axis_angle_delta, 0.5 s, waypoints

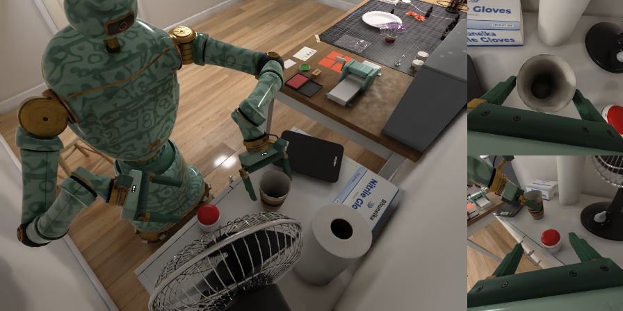R 520 -133 129, 58 67 -47, 75 -66 0, 91. L 656 87 83, 58 -17 -80, -28 -96 0, 110. Camera 851 -253 709, -44 44 -79, 73 69 -2

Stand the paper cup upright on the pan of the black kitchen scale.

right rotation: 0.09 -0.99 -0.06 0.1
left position: 1.3 -0.3 -1.7; rotation: -0.29 -0.96 -0.04 0.2
